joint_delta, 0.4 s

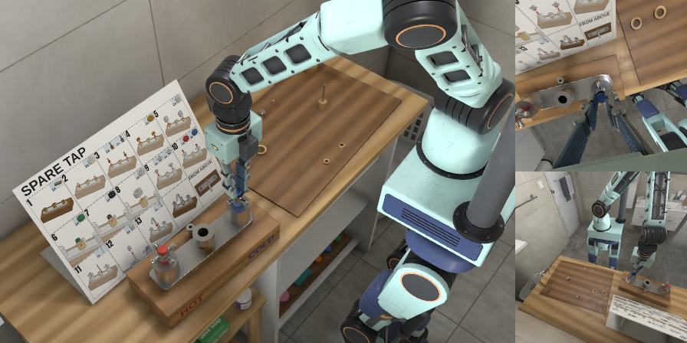R joints -81 35 -49 115 37 47 18, 358 288 185, 0 0 -100, -14 -99 0, 17. Torso joints 445. Base. Camera -144 858 1126, 40 -51 -76, -79 -61 -1

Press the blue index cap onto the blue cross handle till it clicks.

R503503504501504496496492 B500500500
